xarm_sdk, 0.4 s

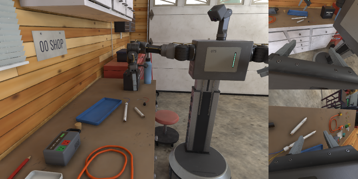R 367 -568 165, 68 17 -71, 71 7 70, 66. L 424 93 284, -30 -82 -48, -92 39 -8, 110. Camera 1323 -445 492, -93 -12 -34, -13 99 0
right.set_servo_cartesian([367.4, -567.7, 164.6, 135.7, -4.0, 99.7])
right.set_gripper_position(510)
left.set_servo_cartesian([424.1, 92.6, 284.0, -170.4, -60.8, -121.2])
left.set_gripper_position(850)

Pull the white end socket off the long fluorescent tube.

right.set_servo_cartesian([385.4, -589.6, 139.5, 149.3, -23.9, 66.6])
right.set_gripper_position(417)
left.set_servo_cartesian([423.9, 92.5, 284.2, -170.4, -60.8, -121.2])
